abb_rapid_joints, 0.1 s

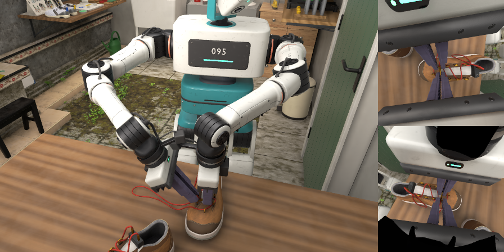R joints 86 23 -91 64 -61 74 -53, 544 -31 97, -15 52 -84, 99 2 -17, 10. L joints 96 -4 -108 42 -65 89 133, 542 10 89, -17 -1 -99, -99 -1 17, 4. Torso joints 318. Base. Camera 1118 31 695, -83 -11 -54, -14 99 1
T_ROB_R: MoveAbsJ [86.4,23.2,-91.1,63.5,-60.7,73.9,-53.2], vmax, fine, tool0;
T_ROB_R: g_MoveTo 9.8;
T_ROB_L: MoveAbsJ [96.1,-3.7,-108.4,42.0,-64.8,89.2,133.4], vmax, fine, tool0;
T_ROB_L: g_MoveTo 4.0;
Set_torso [317.8];
Set_base [0.0,0.0,0.0];

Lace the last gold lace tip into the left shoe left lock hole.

T_ROB_R: MoveAbsJ [84.4,24.5,-88.8,64.4,-58.7,71.3,-54.0], vmax, fine, tool0;
T_ROB_R: g_MoveTo 9.9;
T_ROB_L: MoveAbsJ [96.8,-1.5,-108.1,44.4,-64.7,88.9,133.4], vmax, fine, tool0;
T_ROB_L: g_MoveTo 0.5;
Set_base [-0.1,0.0,0.0];
